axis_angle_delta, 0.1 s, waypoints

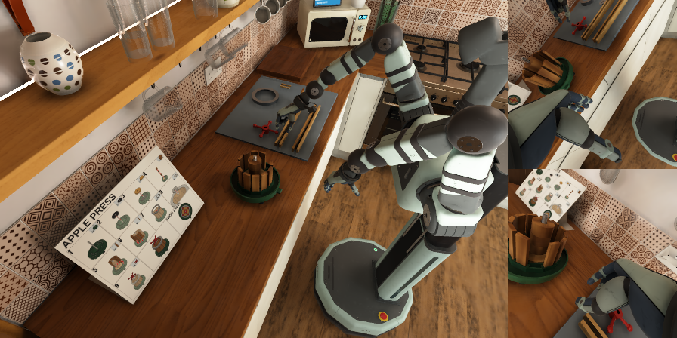R 542 -220 167, 4 31 -95, 100 1 5, 16, tips 13 19 105, 13 59 106, 5 37 62, -9 34 55. L 303 54 161, -40 5 -92, -80 47 37, 81, tips 13 10 103, 18 -89 104, 3 -89 105, -11 -90 102. Base. Camera 496 689 941, 12 -65 -75, -98 -18 -1

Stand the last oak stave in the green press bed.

right position: -1.6 -10.3 -0.4; rotation: 0.06 0.09 -0.99 4.3; gripper: 1.7; thumb: 0.0 -0.1 0.0; index: 0.0 -0.1 0.0; middle: 0.0 0.0 0.1; ring: 0.0 0.0 0.0
left position: 0.0 0.0 0.0
base: 0.0 0.1 0.0
